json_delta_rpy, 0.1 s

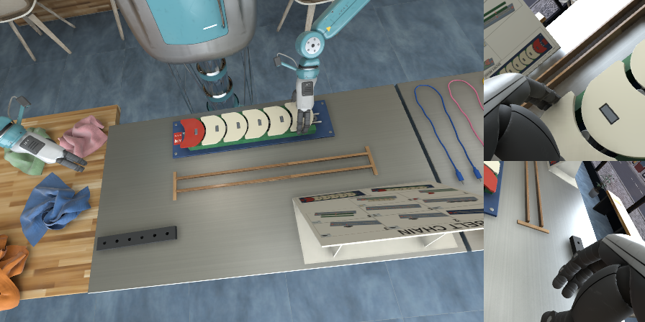R 446 -397 153, 0 0 -100, 59 81 0, 27, tips 15 26 124, 23 68 125, 6 68 125. L 334 287 48, 0 -9 -100, -100 -1 0, 96, tips 15 14 122, 21 -110 122, 5 -108 125. Base. Camera 751 121 736, -38 -5 -93, 11 99 -10

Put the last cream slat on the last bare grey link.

{"right": {"grip": 0.29}, "left": {"position": {"x": 0.1, "y": 0.0, "z": -2.8}, "grip": 0.97}}
